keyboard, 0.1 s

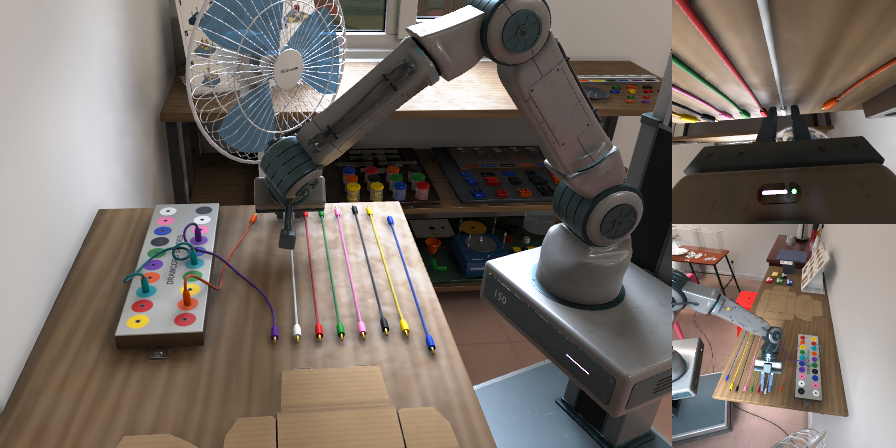R -70 529 957, -7 71 70, -99 0 -10, 19. Camera 545, 1 50 87, 100 -2 0

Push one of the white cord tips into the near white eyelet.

> x19
